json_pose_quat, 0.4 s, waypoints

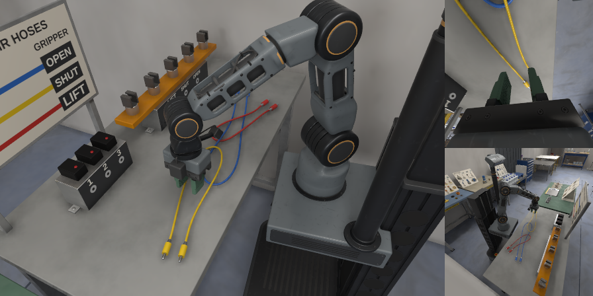R 369 229 963, 2 5 -100, -98 22 -1, 35. Base. Camera 122 696 1551, 24 -70 -68, -96 -29 -4
{"arm": {"position": [0.369, 0.229, 0.963], "rotation": [0.022, -0.624, 0.781, 0.014], "gripper": 0.035}, "base": [0.000, 0.000, 0.000]}

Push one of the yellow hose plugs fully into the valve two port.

{"arm": {"position": [0.398, 0.335, 0.943], "rotation": [0.028, -0.744, 0.667, 0.026]}}
